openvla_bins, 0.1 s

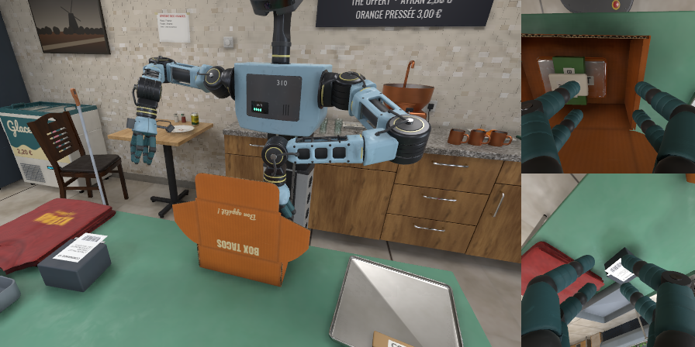R -385 -47 858, -16 98 10, 59 17 -79, 28, tips 18 -22 131, 19 22 131, -19 22 131, -19 -22 131. L 34 145 764, -2 91 41, 96 14 -25, 58, tips 19 36 131, 19 -38 131, -19 -38 131, -19 38 131. Base. Camera 1364, 2 -91 -41

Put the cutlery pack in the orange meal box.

128 128 128 128 128 128 63 128 128 128 128 128 128 128 128 128 128 128 128 150 131 123 128 113 122 77 128 125 128 128 131 128 128 131 128 128 125 128 128 128 128
